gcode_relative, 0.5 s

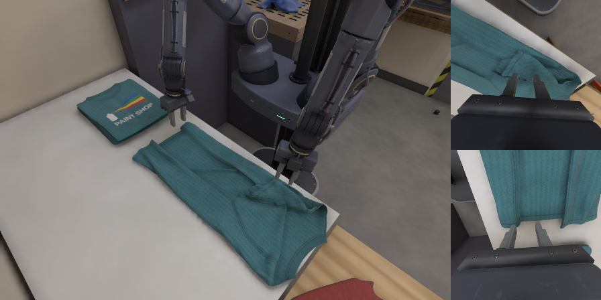R 421 -244 71, 8 0 -100, 100 0 8, 40. L 378 219 90, 20 -7 -98, -40 90 -14, 33. Base. Camera 850 405 756, -48 -45 -75, -68 73 0

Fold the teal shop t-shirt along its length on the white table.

T1 G91 G1 X-14.0 Y0.1 Z-5.6 A0.2 B-0.2 C0.0 S39.9
T2 G91 G1 X-4.3 Y-14.2 Z-10.9 A0.1 B4.9 C-15.0 S37.0
